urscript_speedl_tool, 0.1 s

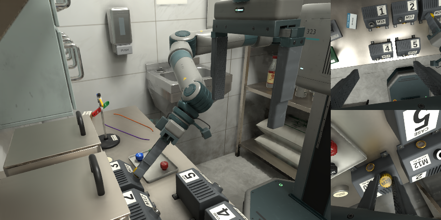R -85 405 524, -64 70 -30, 1 -39 -92, 29. L 129 153 371, 0 100 0, -43 0 90, 128. Camera 480, -2 39 92, 100 4 0

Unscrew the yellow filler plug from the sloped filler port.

speedl(in_tool([0.000, 0.001, 0.000, 0.05, -0.01, -2.03]), a=5) # right
rq_move(255) # right
speedl(in_tool([0.000, 0.000, 0.000, 0.00, 0.00, 0.00]), a=5) # left
rq_move(0) # left
